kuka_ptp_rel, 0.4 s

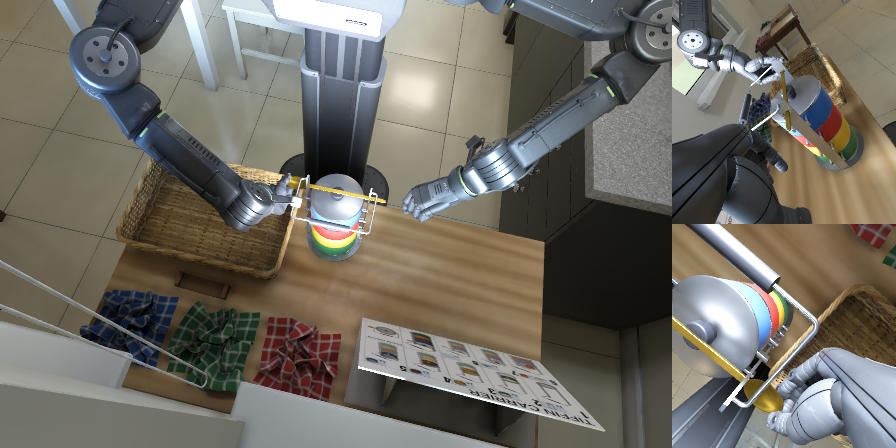R joints 81 19 -119 86 121 -71 57, 327 -30 239, -96 8 -27, 27 3 -96, 3, tips 12 32 104, 20 47 106, 5 47 105, -8 34 56, -18 33 50. L joints 87 84 -126 126 93 -27 -43, 330 252 245, 0 0 -100, -34 94 0, 26, tips 13 -13 105, 13 -66 105, 6 -37 62, -8 -34 56, -18 -33 50. Torso joints 871. Base. Camera 784 140 1069, -42 -5 -91, -22 98 4

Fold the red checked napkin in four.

R: PTP_REL {A1 0.17, A2 0.48, A3 -0.17, A4 0.31, A5 0.00, A6 0.01, A7 -0.24}
R: GRIP(5.8)
R: SET_thumb({thumb_x 0.0, thumb_y -2.3, thumb_z 0.1})
R: SET_index({index_x 0.0, index_y 2.2, index_z -1.0})
R: SET_middle({middle_x 0.0, middle_y 1.6, middle_z 0.5})
L: PTP_REL {A1 0.25, A2 -0.06, A3 0.36, A4 -0.47, A5 0.61, A6 -0.19, A7 0.27}
L: GRIP(25.5)
